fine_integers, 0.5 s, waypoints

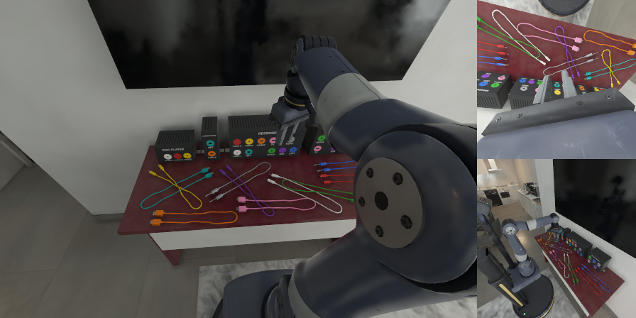R 430 -25 325, 10 6 -99, -45 89 0, 24. Base. Head -6 46. Camera 21 145 676, 69 -7 -72, -10 -100 0
43019,-2536,32458,-6949,29484,461,2354,0,0,0,-995,7982

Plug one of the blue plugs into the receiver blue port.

48551,-16568,22006,-14026,25633,1740,2354,-3,-4,3,-991,7984
